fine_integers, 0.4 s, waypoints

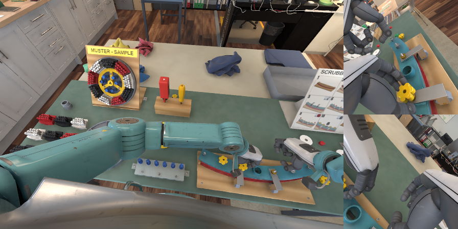R 321 -350 143, 0 0 -100, 99 17 0, 13, tips 17 27 106, 17 67 108, 7 44 74. L 295 -238 91, -11 -3 -99, -27 96 0, 36, tips 15 -21 124, 24 -74 126, 6 -71 125. Base. Camera 102 10 650, 57 8 -82, 14 -99 0
32053,-34995,14285,20195,24035,25,1302,1698,2712,10634,1726,6678,10765,663,4351,7373,29499,-23803,9143,4099,-30020,274,3638,1498,-2124,12428,2434,-7378,12591,613,-7145,12481,0,0,0

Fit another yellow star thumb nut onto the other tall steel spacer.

32053,-34997,14283,20196,24034,25,1335,1743,2671,10639,1705,6675,10756,663,4385,7309,29566,-23489,10546,4100,-30021,277,3878,1507,-2035,12426,2336,-7407,12591,610,-7331,12526,-4,23,-1
